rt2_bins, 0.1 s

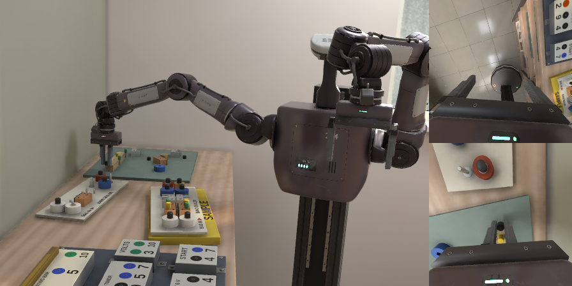R 4 -842 57, 0 0 -100, 22 -98 0, 16. L 493 137 318, 0 0 -100, 0 -100 0, 110. Base. Camera 1528 207 560, -91 -36 -22, -37 93 5

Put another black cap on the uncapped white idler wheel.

0 136 131 139 128 128 128 226 128 128 128 128 128 128 0 128 128 128
